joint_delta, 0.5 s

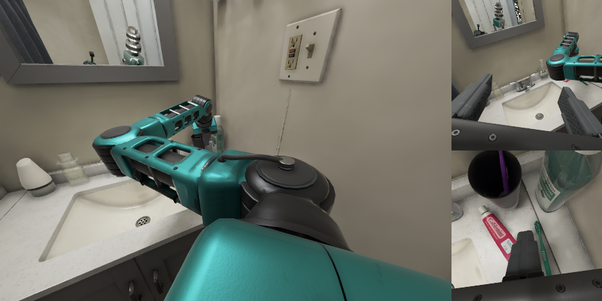R joints 88 7 83 93 106 73 -45, 354 -666 956, 17 -45 -88, -84 -53 11, 0. L joints 61 34 -24 142 -110 63 5, 333 11 1209, 41 -91 -7, -84 -35 -41, 94. Torso joints 142. Camera 69 -87 1245, 28 -84 -46, -95 -31 0

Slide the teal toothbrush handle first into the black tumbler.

R494503521526523504464520
